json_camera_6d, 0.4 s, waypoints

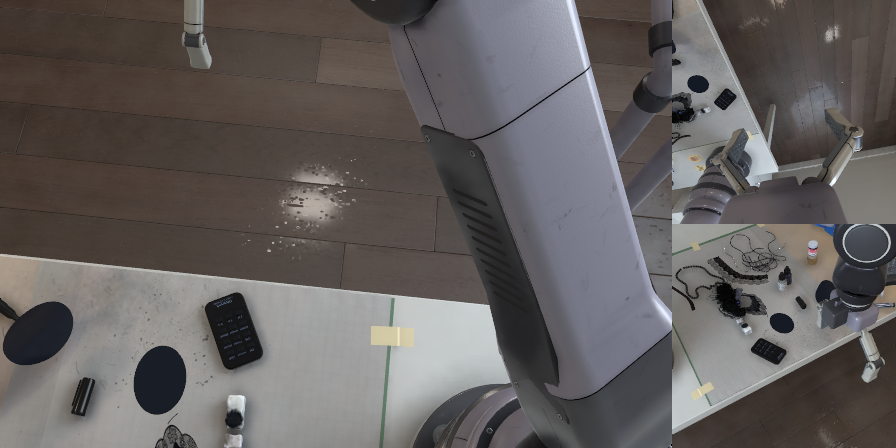R -113 -189 657, 0 37 93, 11 -92 37, 92. Camera 813, 0 -37 -93
{"arm": {"position": [-0.113, -0.189, 0.657], "rotation": [-0.994, -0.101, 0.037, 0.107, -0.922, 0.372], "gripper": 0.092}}

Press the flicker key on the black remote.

{"arm": {"position": [-0.117, -0.120, 0.670], "rotation": [-0.994, -0.048, 0.100, 0.086, -0.901, 0.425], "gripper": 0.040}}
